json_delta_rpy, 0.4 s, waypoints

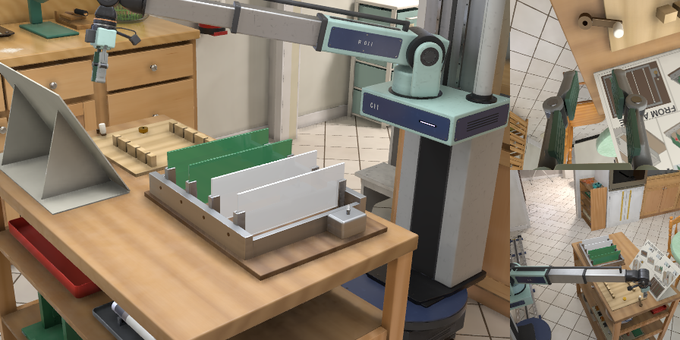R 872 -461 163, 28 13 -95, 16 97 18, 34. Base. Camera 1710 1287 688, -58 -72 -39, -78 62 1

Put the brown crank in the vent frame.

{"arm": {"position": {"x": 4.9, "y": -2.6, "z": -16.5}, "rotation": {"roll": -6.3, "pitch": 2.3, "yaw": 35.5}}}
